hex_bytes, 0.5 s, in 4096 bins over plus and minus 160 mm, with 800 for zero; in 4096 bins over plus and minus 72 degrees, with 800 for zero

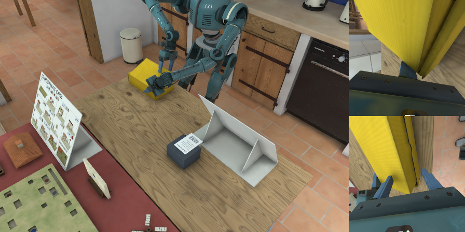R -51 900 1341, -21 95 -22, 68 30 67, 77. L -158 963 1217, -58 71 40, 50 70 -51, 0. Base. Camera 1816, 0 69 72, 100 0 0

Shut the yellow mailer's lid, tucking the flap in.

7FB8F39097868028003AE800800800800800800FFA800800800
